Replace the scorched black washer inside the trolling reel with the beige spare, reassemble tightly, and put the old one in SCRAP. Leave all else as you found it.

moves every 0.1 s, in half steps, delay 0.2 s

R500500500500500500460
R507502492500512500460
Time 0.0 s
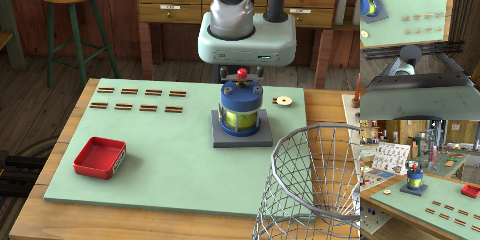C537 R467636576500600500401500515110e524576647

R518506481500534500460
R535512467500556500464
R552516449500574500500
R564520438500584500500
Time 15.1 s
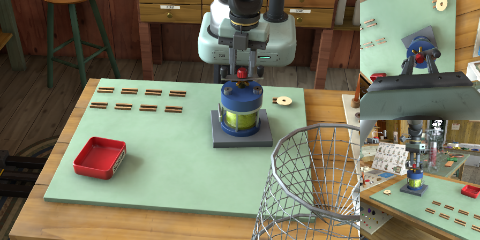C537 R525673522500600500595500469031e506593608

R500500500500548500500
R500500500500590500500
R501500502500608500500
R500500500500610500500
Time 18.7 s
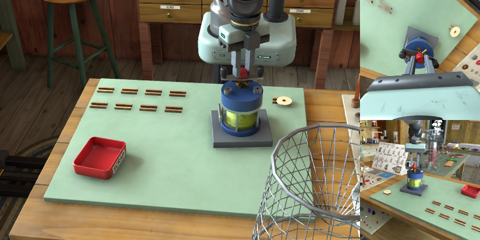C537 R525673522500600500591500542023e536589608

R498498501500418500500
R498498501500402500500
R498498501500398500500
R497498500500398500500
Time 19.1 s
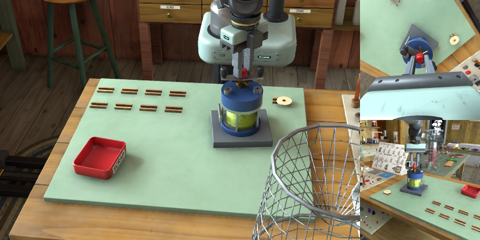C537 R525673522500600500573500568023e535589608

R497498500500398500500
R497498500500398500500
R497498500500398500500
R498498497500398500500
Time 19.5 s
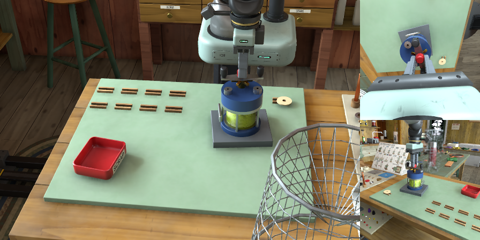C537 R525673522500600500505500600023e531588608

R498498497500398500500
R498498497500398500500
R498498497500398500500
R498498497500398500500
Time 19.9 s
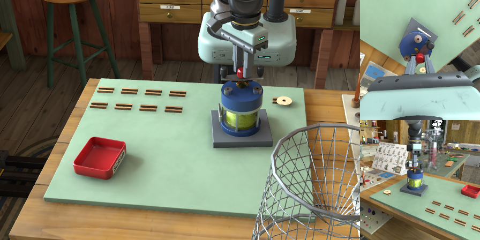C537 R525673522500600500426500568023e527588609

R499498496500398500500
R499498496500398500500
R499498496500398500500
R499498496500398500500
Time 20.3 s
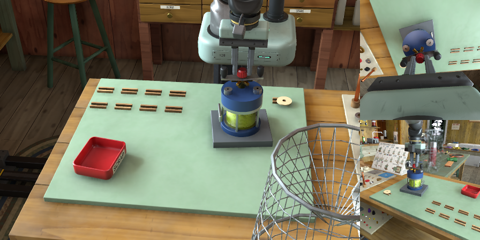C537 R525673522500600500400500507023e524588609

R499498496500398500500
R502498496500398500500
R502498496500398500500
R502498496500398500500
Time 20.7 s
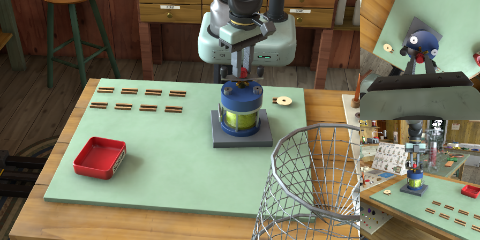C537 R525673522500600500424500435023e520589609

R502498496500396500500e472506499
R502498499500396500500
R502498499500398500500
R502498499500398500500
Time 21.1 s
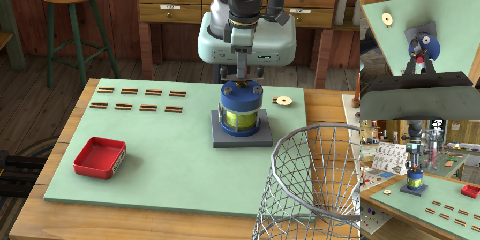C537 R524673522500600500491500400023e515590608

R502498499500398500500
R502496499500398500500
R503496500500404500500
R501494502500430500500
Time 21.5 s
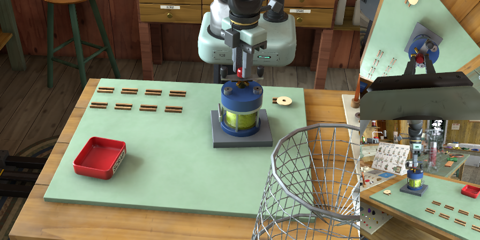C537 R525673522500600500564500423023e510591608

R501494502500460500500
R500494500500482500500
hold
hold
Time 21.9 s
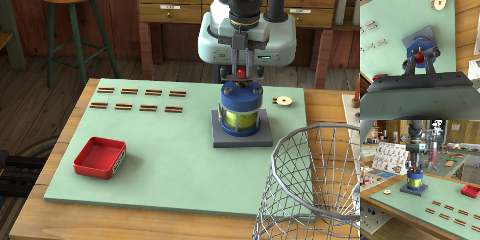C537 R525673522500600500594500467023e506592608

R500494500500502500510
R500494500500500500508
R501498502500508500500
R500504500500550500500
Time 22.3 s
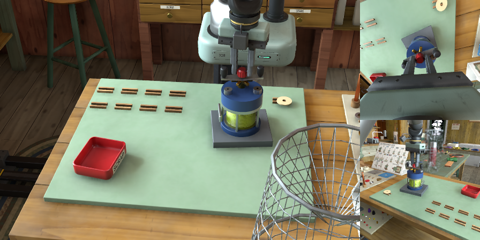C537 R525672521500600500595500469033e506592608

R501506502500594500500
R501504502500612500500
R498502501500616500500
R500500500500618500500
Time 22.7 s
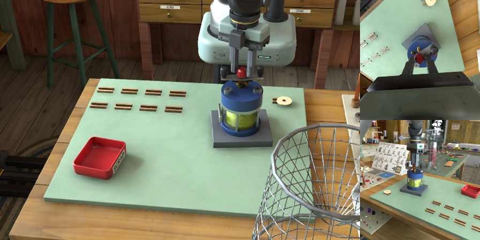C537 R525672522500600500577500437031e509591608

R500500500500618500500
R500500500500616500500
R500500500500616500500
R500500500500616500500
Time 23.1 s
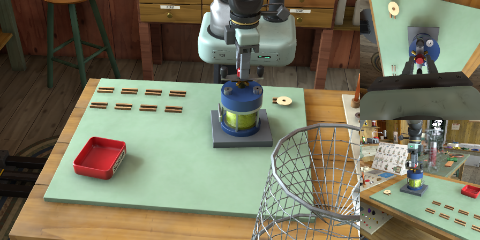C537 R525673522500600500499500400031e515590608

R500500500500616500500
R500500500499618498500
R500500500499618498500
R498500501500616500500
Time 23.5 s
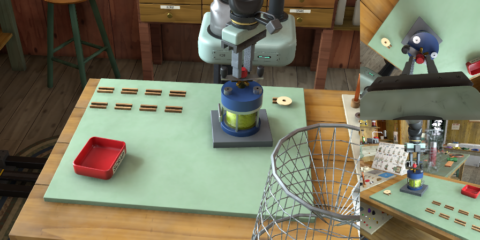C537 R525673522500600500416500446031e521589609

R500500500500616500500
R500500500500616500500
R500500500500616500500
R500500500500616500500
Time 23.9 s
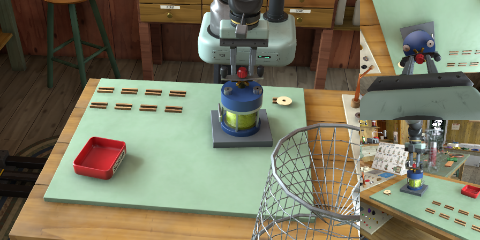C537 R525673522500600500402500521031e525588609

R500500500499616498500
R500500500499618498500
R500500500500610500500
R500500500500568500500
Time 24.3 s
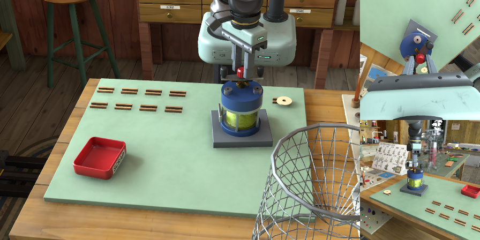C537 R525673522500600500455500589031e529588609

hold
hold
hold
R500500500500500500469
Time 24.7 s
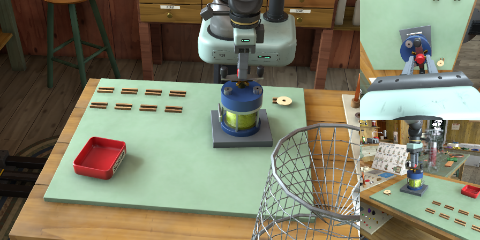C537 R525673522500600500506500600031e532588608

hold
hold
hold
R500500500500492500500
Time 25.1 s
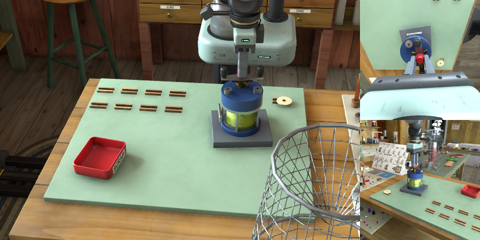C537 R525673522500600500506500600022e532588609

R500500500500458500500
R500500500500424500500
R500500500500408500500
R500500500500404500500e477502499
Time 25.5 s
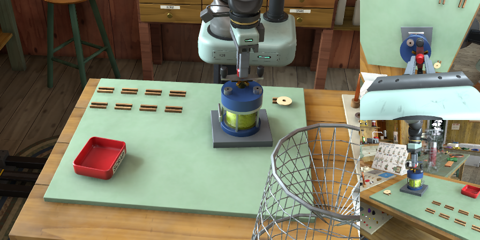C537 R525673522500600500475500597022e530588609

R500500500501404502500
R500498500500404500500
R500498500500404500500
R500498500500404500500
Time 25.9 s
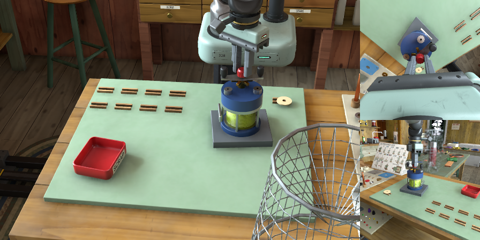C537 R525672522500600500422500563022e527588609

R500498500500404500500
R500498500500408500500
R500496500500434500500
R500494500498462501500
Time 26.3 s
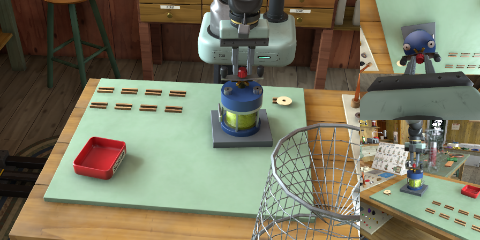C537 R525672522500600500400500495022e523589609

R500494500498482501500
hold
hold
R500494500500462500500
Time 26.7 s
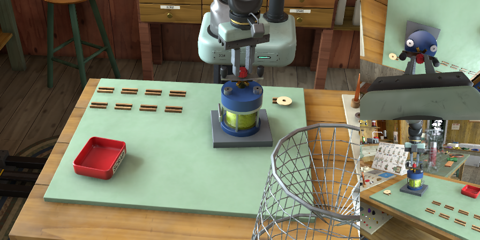C537 R525672522500600500405500469022e522589609

R500494500500422500500
R500494500500410500500
R500494500500410500500
R500494500500408500500
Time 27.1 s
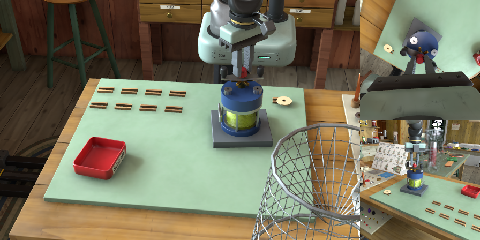C537 R525672522500600500429500430022e520589609

R500494500500412500500
R499494498500436500500
R499494498498462501500
R499494498498482501500
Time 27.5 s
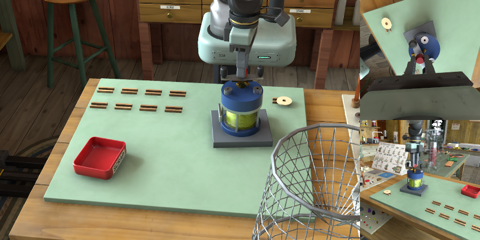C537 R525672522500600500478500403022e517590609

hold
hold
R499494498498460501500
R499494498498418501500
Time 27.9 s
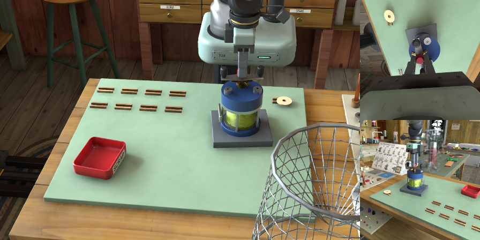C537 R525672522500600500490500401022e516590609

R499494498498402501500
R499494498498400501500e472506499
R499494498500400500500
R499494498500402500500
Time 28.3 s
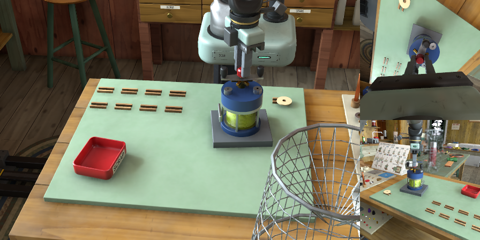C537 R525672522500600500555501417022e511591608

R499494498498400501500
R499494498499406498500
R499494498500432500500
R499494498498460501500
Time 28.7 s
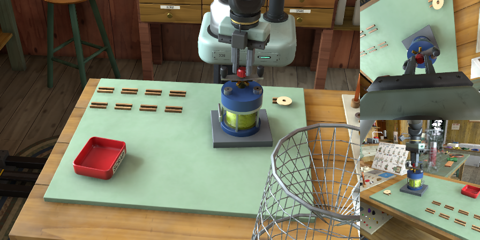C537 R525672522500600500595500468022e507592608

R500498500499482498500
R500502500500494500500
hold
hold
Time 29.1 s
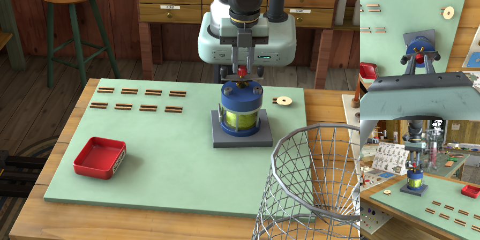C537 R525671522500600500600500495022e504593608

R500492500
R500480500
R500462500
R499450498500502500500
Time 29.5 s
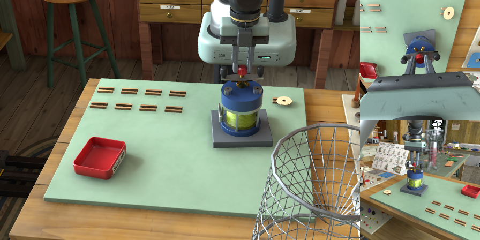C537 R525669522500600500600500495022e505593608

R490450493500508500500
R478460484502514499500
R458486467502522499500
R440514452500528500500
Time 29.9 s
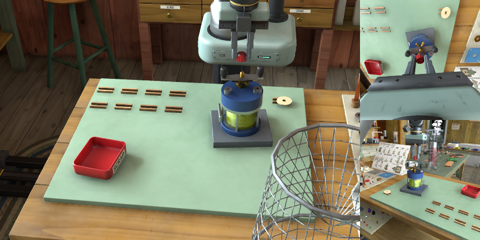C537 R523660521500600500600500491022e506592609

R432540448500530500500
R435554449500530500500
R437562452498530501500
R441568454498532501500
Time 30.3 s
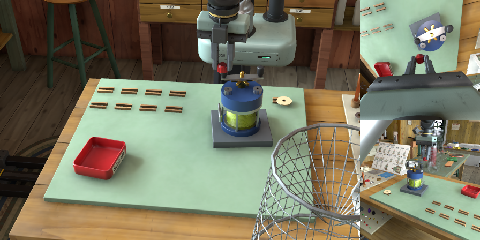C537 R510665511500600501595500470022e502598601

R446572458498532501500
R449576461500530500500
R452580466500530500500
R459586468498530501500
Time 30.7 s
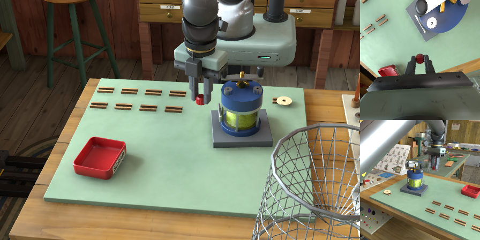C537 R498680501500600500585500448022e498609591

R468586474498530501500
R476580481498530501500
R486572488500524500500
R494558495500518500500
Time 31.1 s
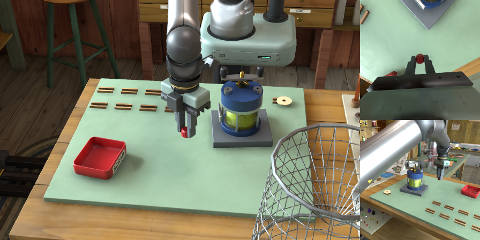C537 R489701494500600500569500428022e495623582

R496544498
R499534498
R500520500
R501510502
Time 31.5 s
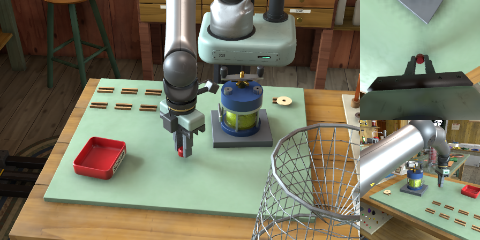C537 R488711493500600500563500422022e494627580

R501504502
R500502500500502500500
hold
hold
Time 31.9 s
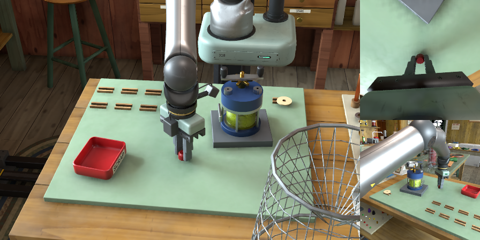C537 R488713493500600500563500422022e494628579

R502502499500500500510
hold
hold
hold
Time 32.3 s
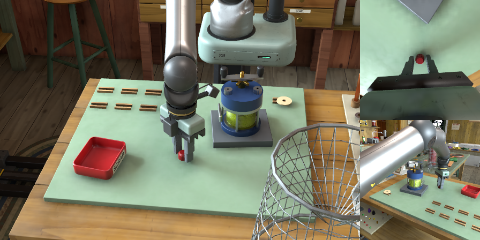C537 R488713493500600500562500422032e494628579

hold
R500494500
R500484500
R500474500
R500464500500502500500
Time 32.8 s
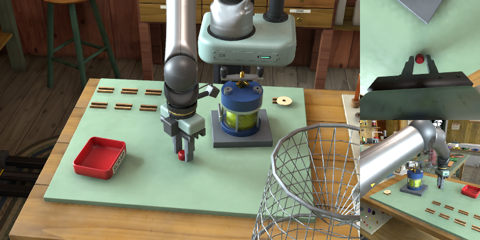C537 R488712493500600500562500422032e494628579

R500452500500522500500
R502442503500546500500
R505438504500572500500
R508434507500590500500
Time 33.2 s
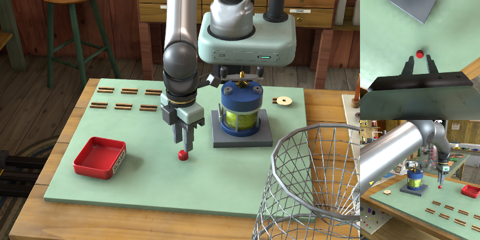C537 R488703493500600500553500415032e495625581

R512434509500598500500
R515434514500600500500
R519438516500598500500
R524440519500598500500
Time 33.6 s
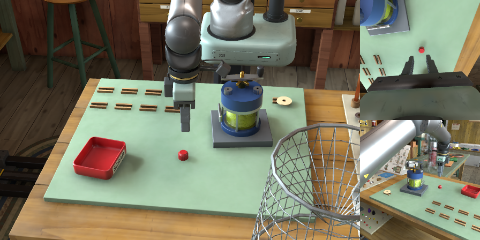C537 R490689495500600500487500401032e501617583

R531444522500600500500
R533448525500600500500
R537454530502598499500
R541458532502598499500
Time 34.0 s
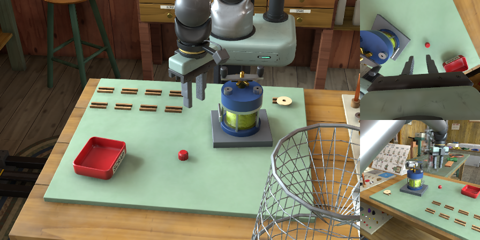C537 R496676499500600499423499437032e508608588

R546464535500600500500
R550470537500600500500
R550476537500598500500
R551482539500598500500
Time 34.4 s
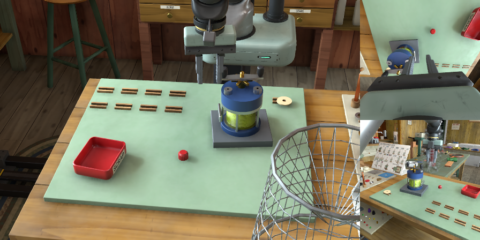C537 R507666508500600500401500517032e519597597

R553488541500600500500
R550492540499600498500
R546500535499600498500
R538504531502596499500
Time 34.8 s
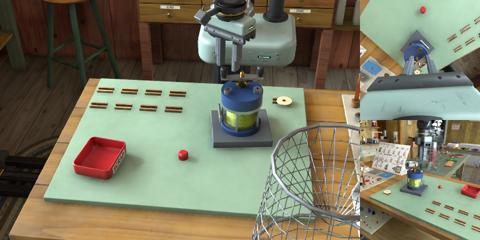C537 R517663515499600500432500574032e526592603

R527508520502580499500
R516510511500560500500
R508508507500532500500
R504502502500510500500
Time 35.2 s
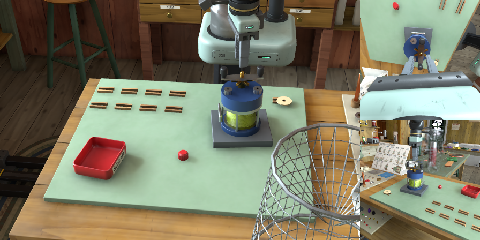C537 R524665521500600500496500600032e532588610

Re493500500
hold
hold
R500516500
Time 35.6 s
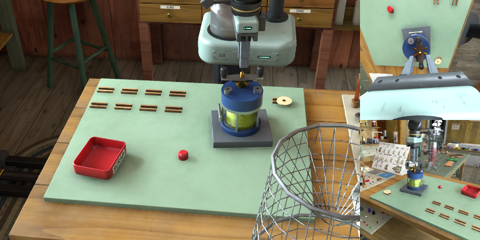C537 R525665522500600500501500600032e532588610

R500532500
R500540500
R500540500
R498532501
